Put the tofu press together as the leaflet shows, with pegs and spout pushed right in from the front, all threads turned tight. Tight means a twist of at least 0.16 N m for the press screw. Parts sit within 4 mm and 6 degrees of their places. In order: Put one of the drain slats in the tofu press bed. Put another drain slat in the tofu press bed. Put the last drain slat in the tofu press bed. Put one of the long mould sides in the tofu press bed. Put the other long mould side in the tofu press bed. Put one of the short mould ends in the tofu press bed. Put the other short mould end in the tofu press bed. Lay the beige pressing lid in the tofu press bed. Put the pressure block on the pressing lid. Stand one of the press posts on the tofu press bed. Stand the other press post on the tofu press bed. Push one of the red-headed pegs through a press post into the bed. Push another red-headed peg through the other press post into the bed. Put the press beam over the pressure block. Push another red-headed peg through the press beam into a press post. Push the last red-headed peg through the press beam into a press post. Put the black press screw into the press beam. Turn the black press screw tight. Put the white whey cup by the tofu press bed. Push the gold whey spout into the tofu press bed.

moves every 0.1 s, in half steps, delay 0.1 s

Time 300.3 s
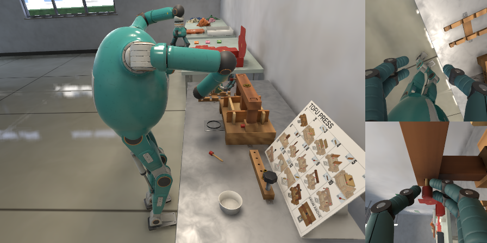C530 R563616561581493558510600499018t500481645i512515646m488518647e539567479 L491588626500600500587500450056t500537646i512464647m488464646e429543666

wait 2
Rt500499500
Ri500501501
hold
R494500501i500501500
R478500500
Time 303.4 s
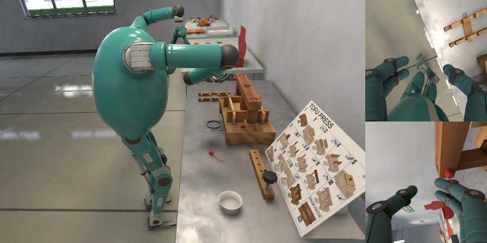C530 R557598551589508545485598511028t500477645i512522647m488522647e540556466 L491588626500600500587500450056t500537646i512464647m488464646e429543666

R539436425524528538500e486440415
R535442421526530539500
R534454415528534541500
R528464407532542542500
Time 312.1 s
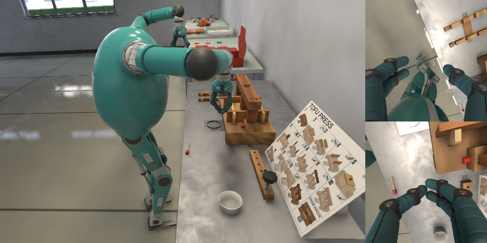C530 R538622478499600501598501481000t500495644i512505646m488505646e511547410 L491588626500600500587500450056t500537646i512464647m488464646e429543666

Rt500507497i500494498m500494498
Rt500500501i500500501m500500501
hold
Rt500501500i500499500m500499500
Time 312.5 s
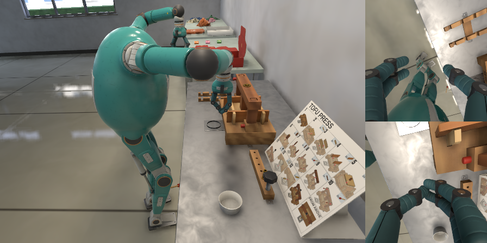C530 R538622478499600501598501481000t500496645i512505646m488505646e511547410 L491588626500600500587500450056t500537646i512464647m488464646e429543666

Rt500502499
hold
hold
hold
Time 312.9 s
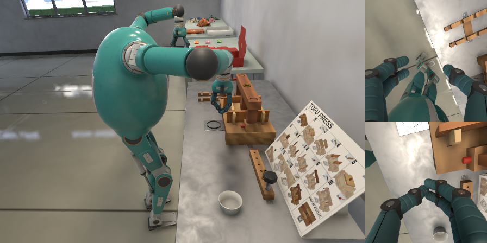C530 R538622478499600501598501481000t500496645i512505646m488505647e511547410 L491588626500600500587500450056t500537646i512464647m488464646e429543666

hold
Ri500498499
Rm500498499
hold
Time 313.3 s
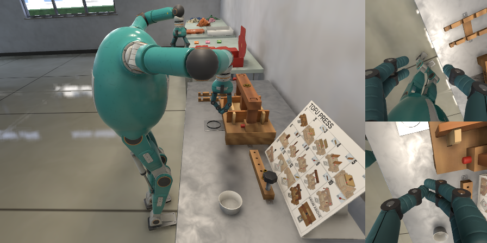C530 R538622478499600501598501481000t500496645i512505646m488505647e511547410 L491588626500600500587500450056t500537646i512464647m488464646e429543666

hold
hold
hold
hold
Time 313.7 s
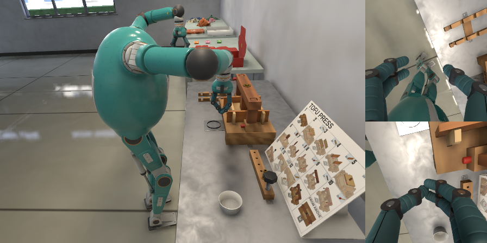C530 R538622478499600501598501481000t500496645i512505646m488505646e511547410 L491588626500600500587500450056t500537646i512464647m488464646e429543666

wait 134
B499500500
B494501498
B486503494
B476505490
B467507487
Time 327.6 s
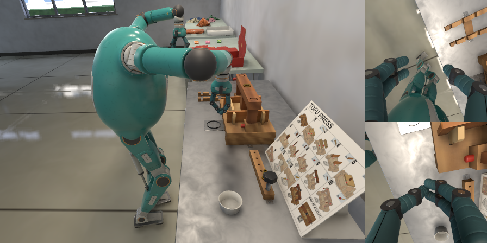C530 R534622477499600501598501480000t500496645i512505646m488505646e503547408 L489588625500600500586500449056t500537646i512464647m488464646e426543665

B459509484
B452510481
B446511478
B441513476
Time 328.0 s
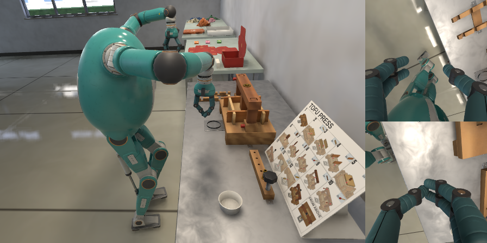C530 R511622471499600501597501475000t500496645i512505646m488505646e476547404 L474588622500600500583500445056t500537646i512464647m488464646e413543665

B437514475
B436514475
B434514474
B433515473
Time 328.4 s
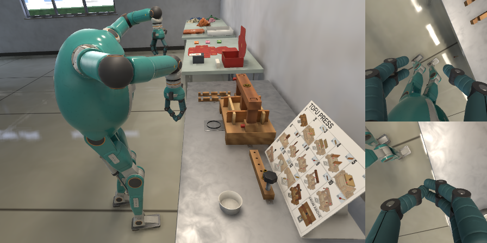C530 R478622465499600501595501467000t500496645i512505646m488505646e437547400 L452588618500600500579500438056t500537646i512464647m488464646e394543666

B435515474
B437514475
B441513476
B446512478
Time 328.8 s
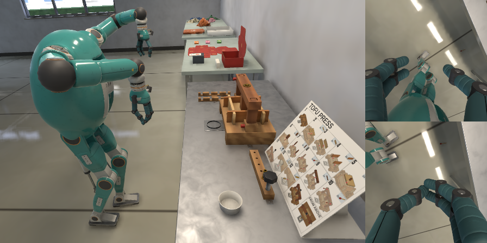C530 R443622461500600501592501460000t500496645i512505646m488505646e398547400 L430588615500600500573500432056t500537646i512464647m488464646e377543668

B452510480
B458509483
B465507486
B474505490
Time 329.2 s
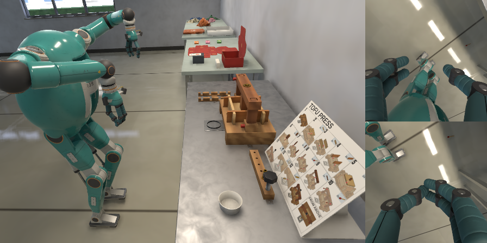C530 R418622460500600501589501455000t500496645i512505646m488505646e372547401 L414587615500600500569500428056t500537646i512464647m488464646e365543670

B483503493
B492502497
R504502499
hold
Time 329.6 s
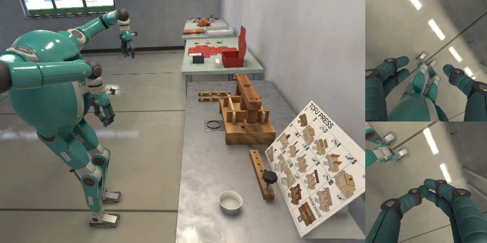C530 R411622460500600501588501453000t500496645i512505646m488505646e365547402 L409588615500600500568500427056t500537646i512464647m488464646e362543671

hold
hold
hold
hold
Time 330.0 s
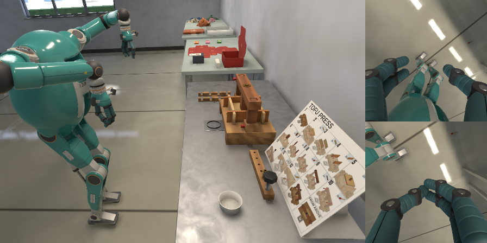C530 R411622460499600501588501453000t500496645i512505646m488505646e366547402 L409588615500600500568500427056t500537646i512464647m488464646e362543671

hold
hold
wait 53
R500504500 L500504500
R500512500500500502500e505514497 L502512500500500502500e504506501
